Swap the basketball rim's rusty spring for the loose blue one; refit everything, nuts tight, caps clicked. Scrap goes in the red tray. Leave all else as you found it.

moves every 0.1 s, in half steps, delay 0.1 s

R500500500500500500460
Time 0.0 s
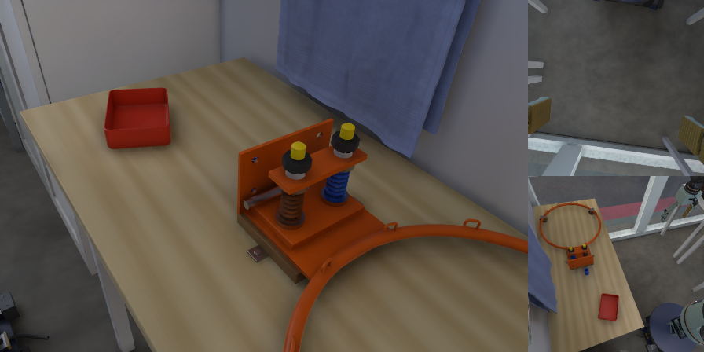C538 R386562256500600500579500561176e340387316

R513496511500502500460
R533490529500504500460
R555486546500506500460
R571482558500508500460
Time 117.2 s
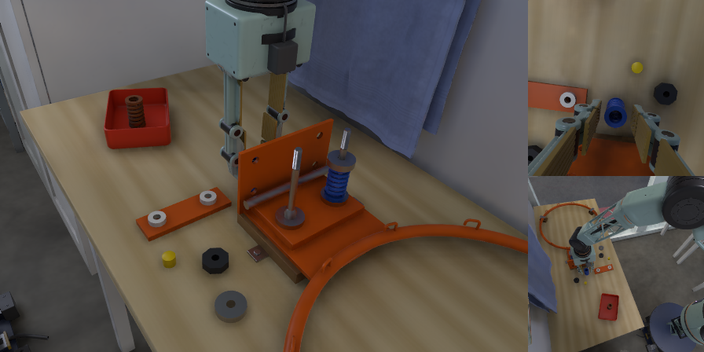C538 R501600392500600500580500560047e419431392

hold
R500500500500500500500
hold
hold
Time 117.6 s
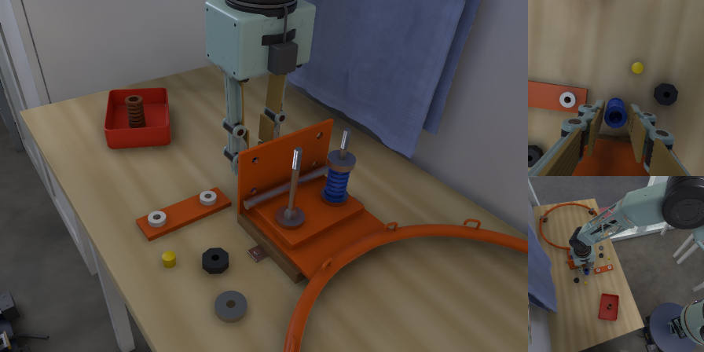C538 R501600392500600500580500560030e419431392

hold
hold
R500500500500500500492
hold
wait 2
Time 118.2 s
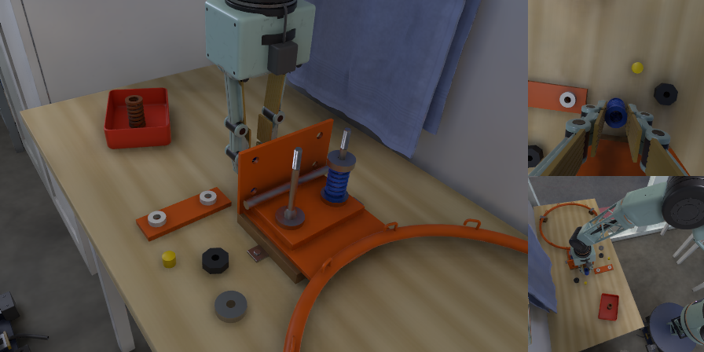C538 R501600392500600500580500560029e419431392

hold
R500472500
R501442497
R501414495
R506408490
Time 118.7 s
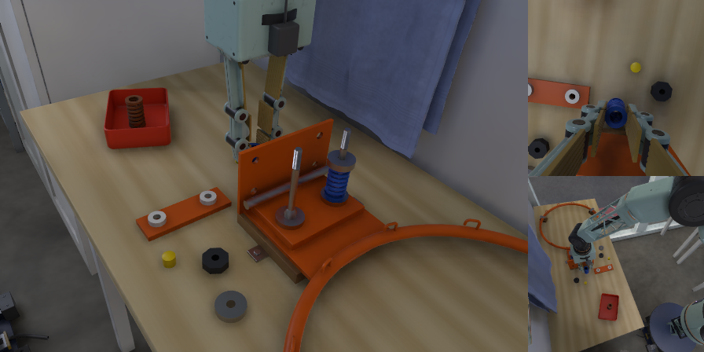C538 R501592392501600500580500560029e417427392

R509402483
R514402473
R520410463
R523418452
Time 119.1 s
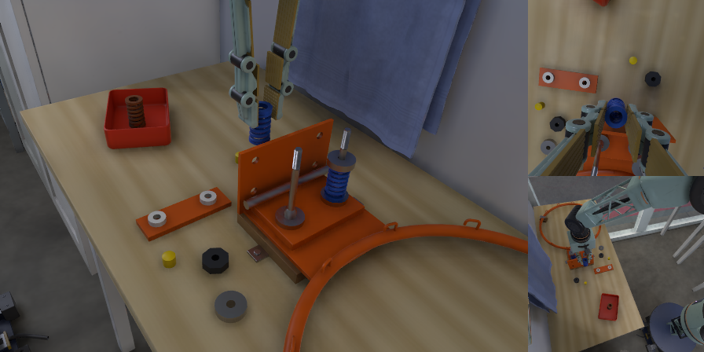C538 R503571387500600500580500560029e409417390

R530430438
R536446427
R538470424
R536492427
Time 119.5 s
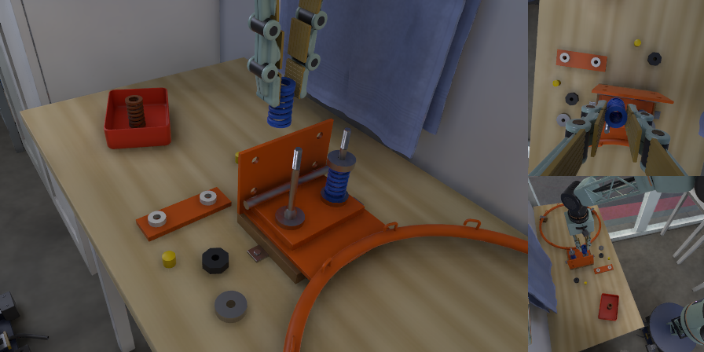C538 R510557373499600500580500560029e407415383

R527506447
R517516469
R506510487
hold
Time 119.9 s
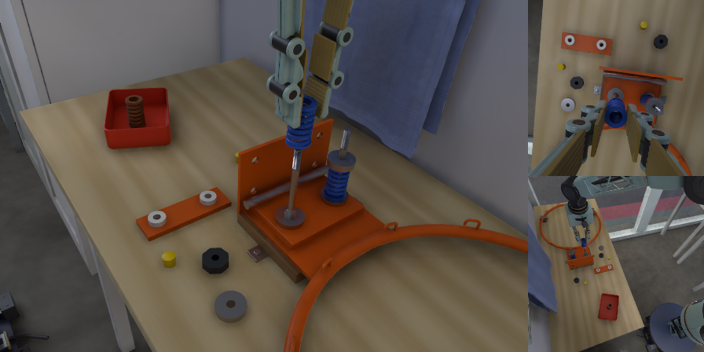C538 R515558364499600501580500560029e411420376

hold
hold
R500524500
R500546500
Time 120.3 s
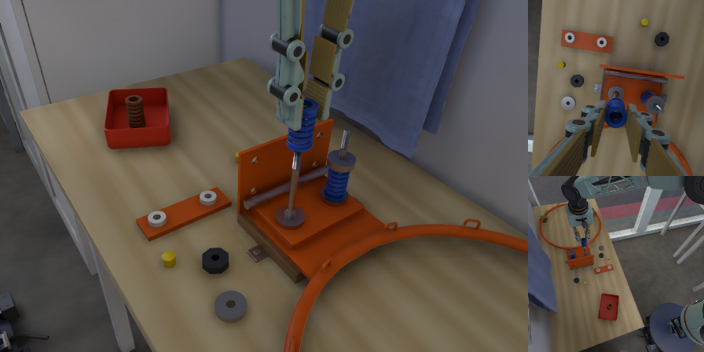C538 R515559364500600500580500560029e411420377

R502560499
R500556500
R500556500
R500558500
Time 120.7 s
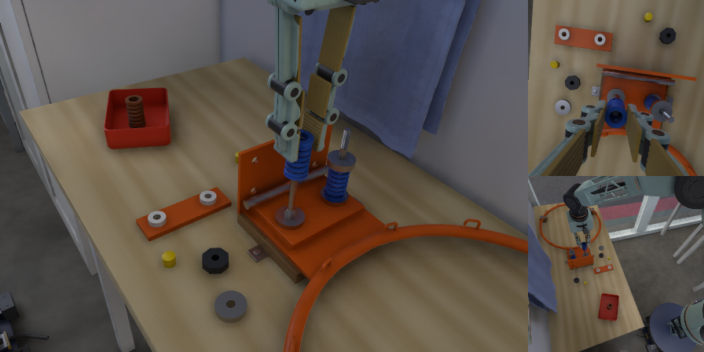C538 R515571364499600500580501560029e414425376

R500558500
R500556500
R500554500
R500544500
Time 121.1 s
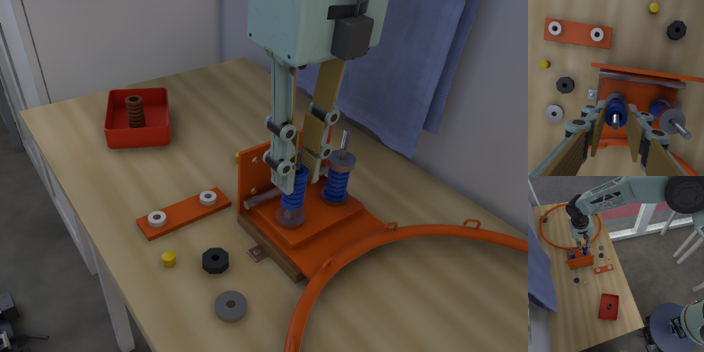C538 R515584364499600500580501560029e418432376

R498524501
hold
hold
hold
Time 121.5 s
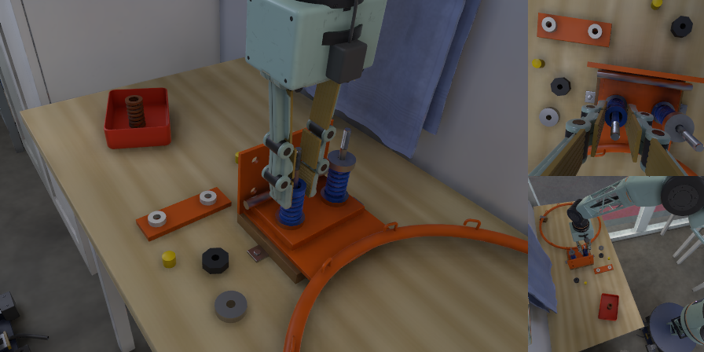C538 R515588364500600500580500560029e420434375

R500502500500500500517
hold
hold
R500500500
hold
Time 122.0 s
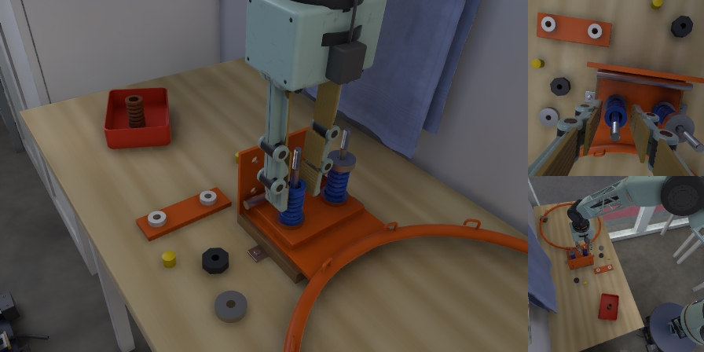C538 R515589364500600500580500560046e420434375

hold
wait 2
R500474500500500500508
R500448500
R500432500
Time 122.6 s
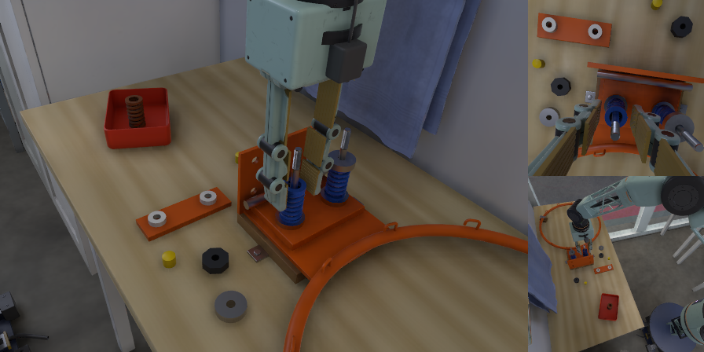C538 R515587364500600500580500560047e420433376

R502434499
R500436500
R498438497
R491454485
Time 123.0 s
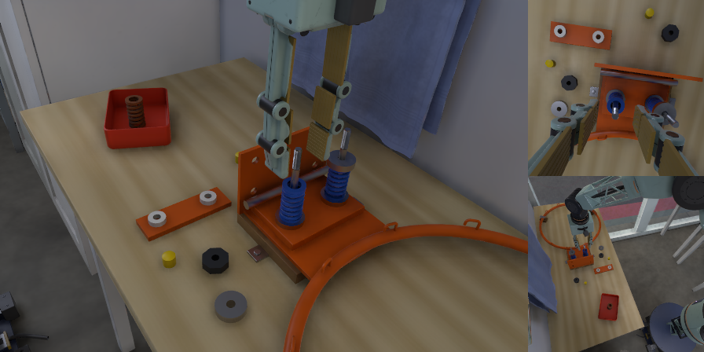C538 R515572364501600500580500560054e415426376

R481472467
R466486443
R454498423
R450522416
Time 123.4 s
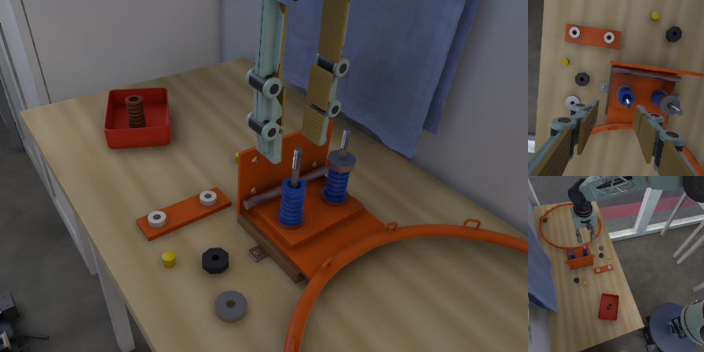C538 R511565357500600500580500560054e410420373

R453544421
R458566434
R467580445
R478592462
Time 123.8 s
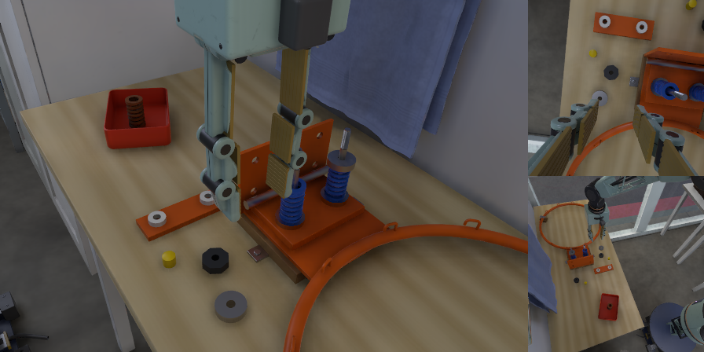C538 R501574340500600501580499560054e408420362

R484598472
R491592485
R495582491
R498558497
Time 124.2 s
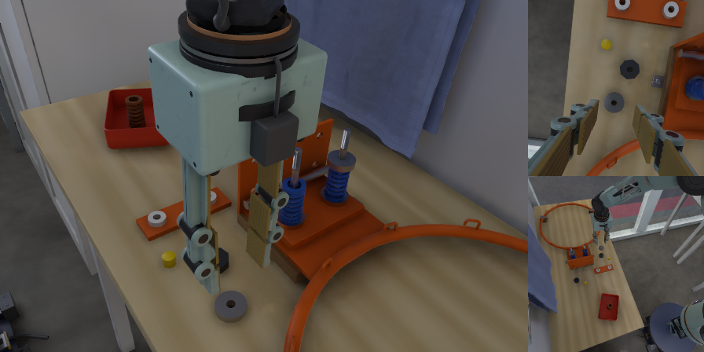C538 R497594333500600501580500560054e413430356

R499536498
R498514501
hold
hold
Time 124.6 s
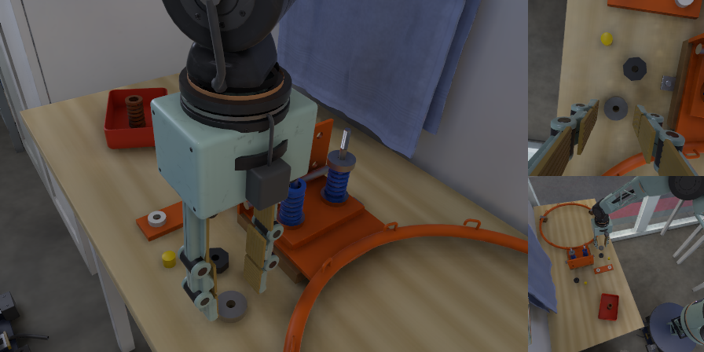C538 R497603333500600500580500560054e416435355

hold
hold
R500512500
R498524501
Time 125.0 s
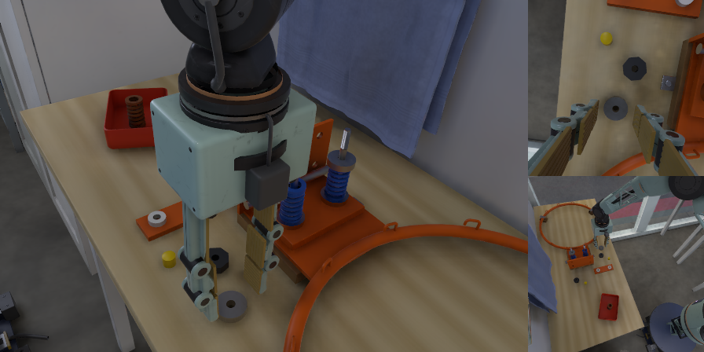C538 R497603333500600500580500560054e416435355

R498528501
R500520500
R502510499
hold
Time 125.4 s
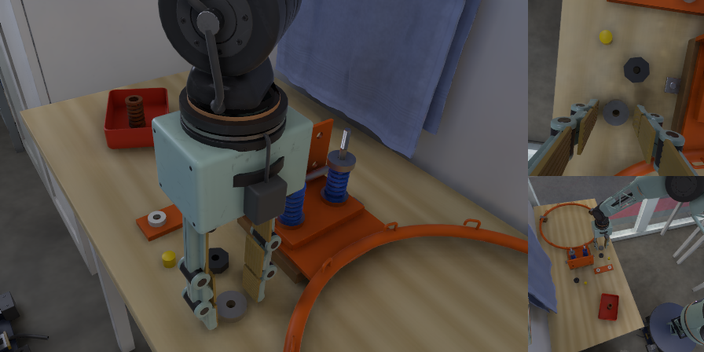C538 R496608333500600500580500560054e418438355

hold
R500500500500500500481
hold
hold
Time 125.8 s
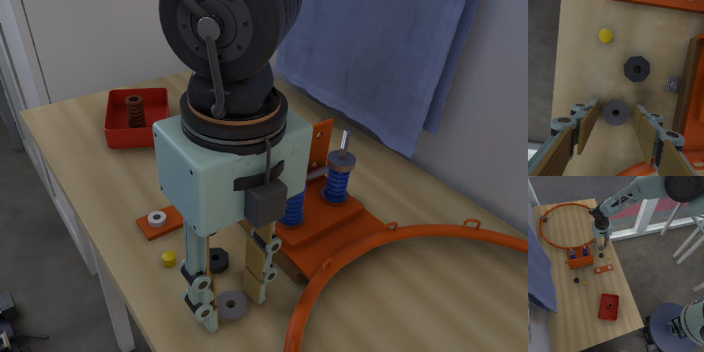C538 R497608333500600500580500560054e418438355

hold
hold
R500500500500500500494
hold
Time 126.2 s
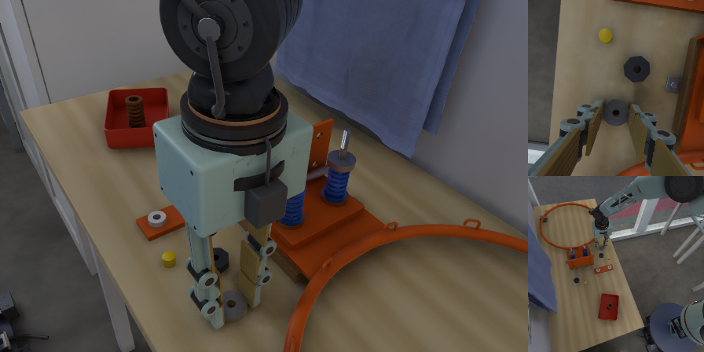C538 R497608333500600500580500560039e418438355

hold
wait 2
R501472502
R502440503
R502410508
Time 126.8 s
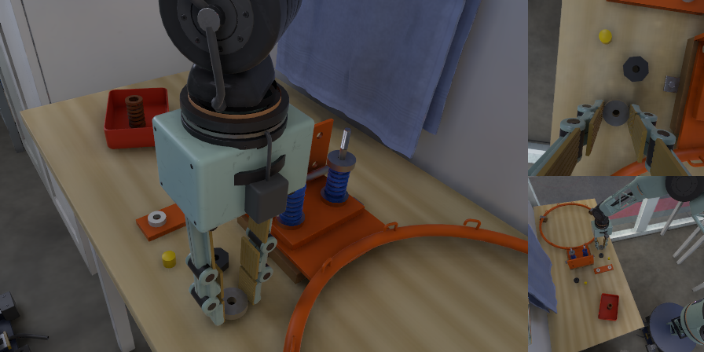C538 R497605333500600500580500560038e417437355

R507402512
R512400521
R518402531
R526410543
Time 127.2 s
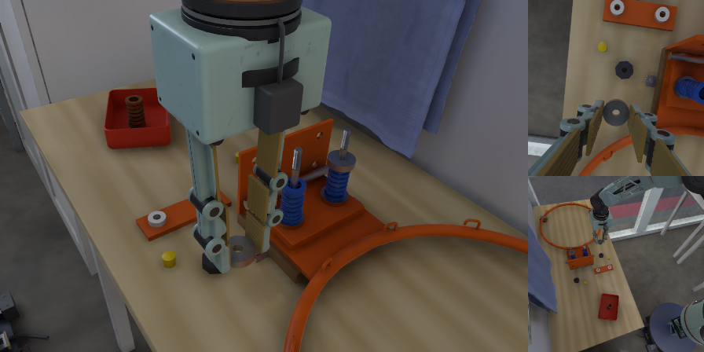C538 R499583336501600500580500560038e411425359

R533418552
R542436566
R549452575
R549474578
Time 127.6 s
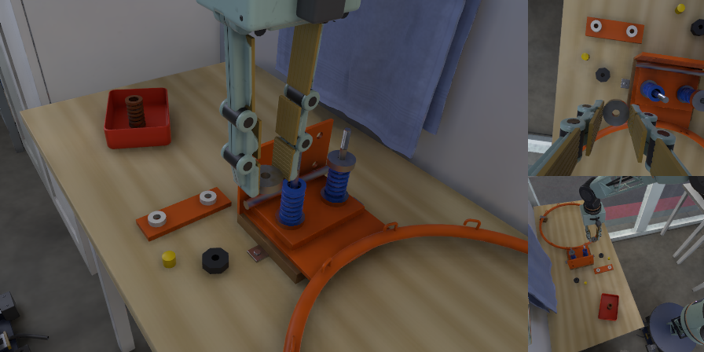C538 R506567349500600499580500560038e408419367

R546492573
R534506554
R519512533
R508508514
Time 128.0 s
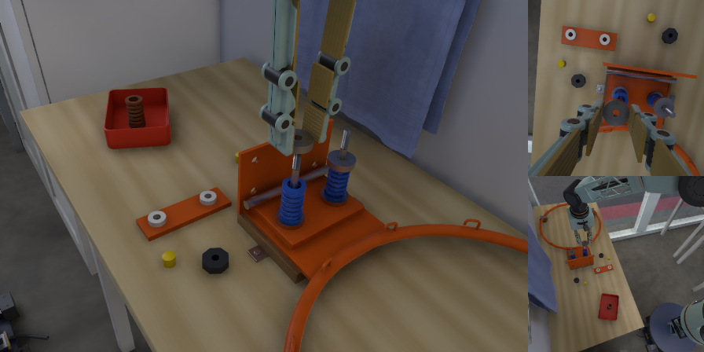C538 R515566363499600499580502560038e413423376

hold
R499500498
hold
hold
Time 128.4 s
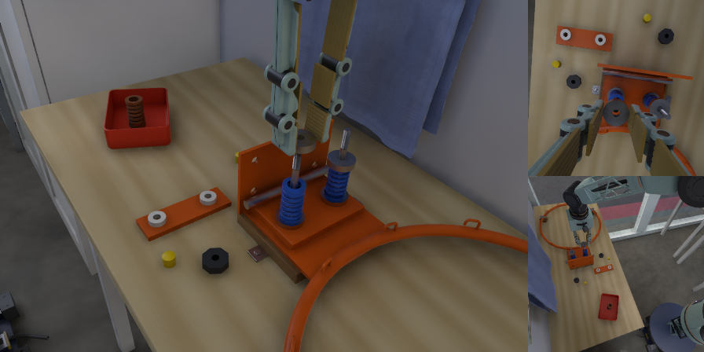C538 R515566363500600500580500560038e413424376

R500504500
R500510500
R500514500
R500512500
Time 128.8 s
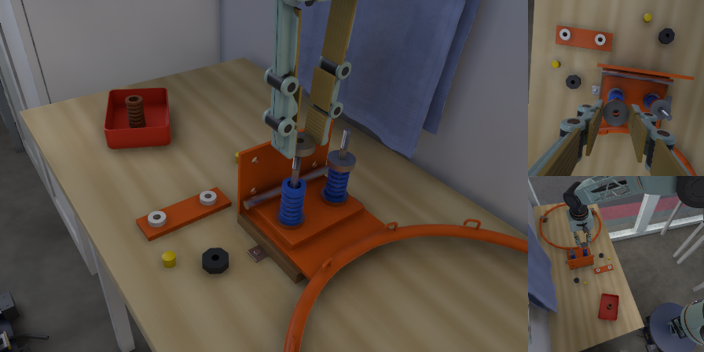C538 R515568363500600500580500560038e414424376

hold
R500502500
hold
hold
R500512500
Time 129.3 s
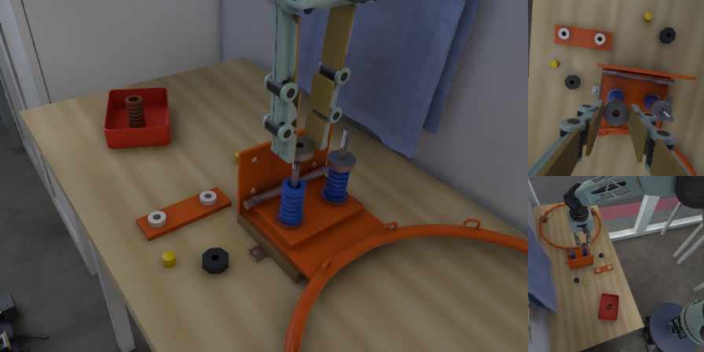C538 R515569363500600500580500560038e414425376

R500526500
R500534500
R500532500
R500528500
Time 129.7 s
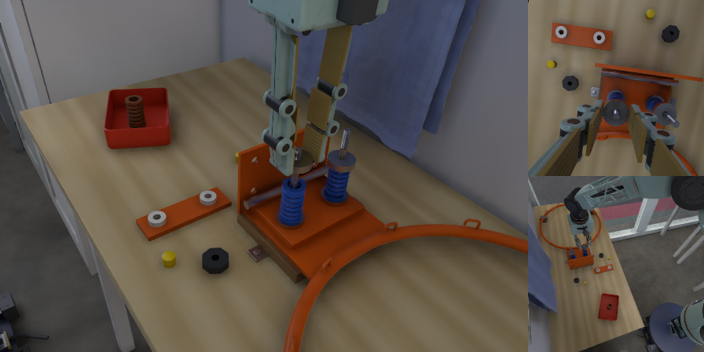C538 R515575363499600500580501560038e416427376

R500530500
R500530500
R500528500
R500516500
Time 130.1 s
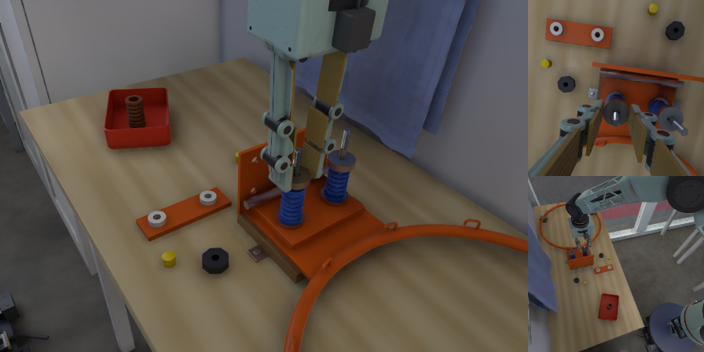C538 R515581363500600500580500560038e418431376

hold
hold
R500502500500500500516
hold
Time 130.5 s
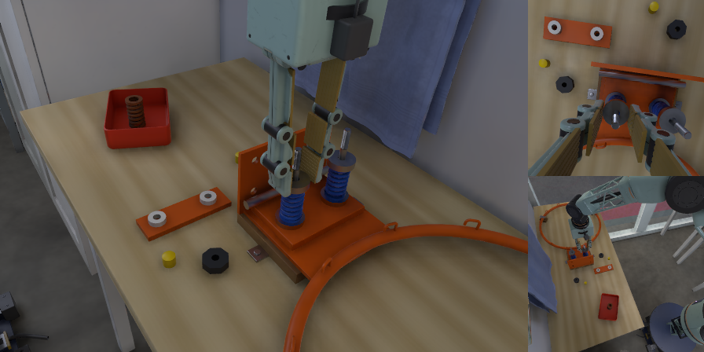C538 R515582363500600500580500560038e418431376

hold
hold
hold
hold
R500474500500500500504
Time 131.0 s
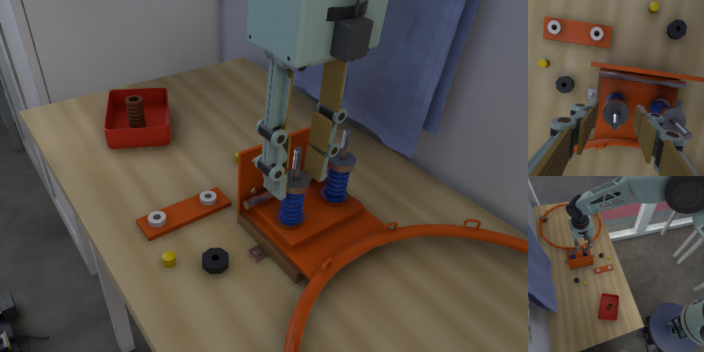C538 R515583363500600500580500560055e418432376

R500448500
R500432500
R498438501500498500500
R489452502500482500500
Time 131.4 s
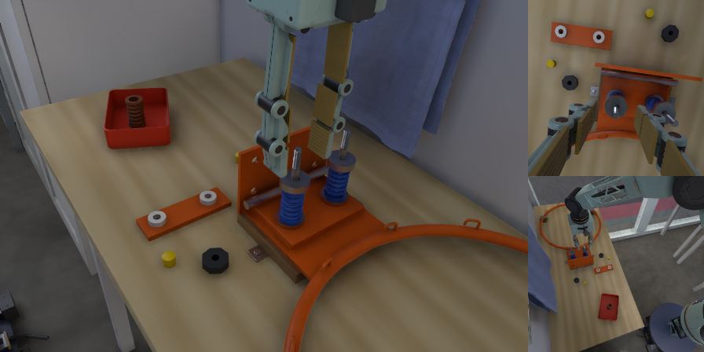C538 R515572363500600500580500560059e415427376

R474470506501464502500
R446492516501450502500
R421504524501442502500
R407514527500438500500
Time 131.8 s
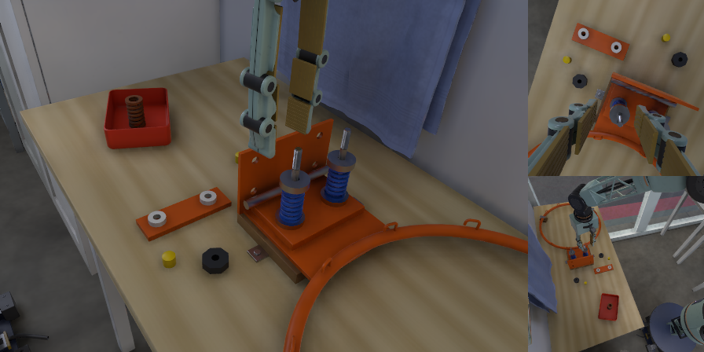C538 R507567366500600500559500581059e410419377

R406532526499438503500
R412550524499438503500
R420562522499438503500
R432578519500438504500
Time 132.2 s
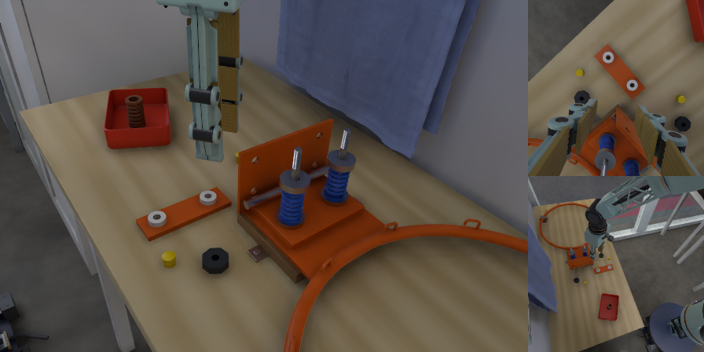C538 R487575371502600500515500599059e402409380

R449586516500440504500
R467592510500440504500
R478584506501438502500
R489564502501438502500
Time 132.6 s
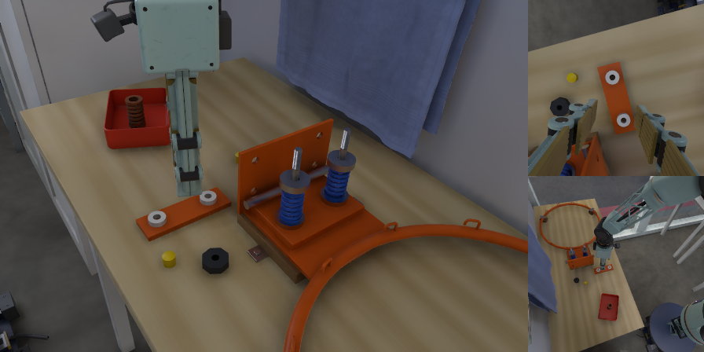C538 R477593374500600500469500595059e406413381

R497540499500444500500
R500518500500466500500
R500504500500488500500
hold
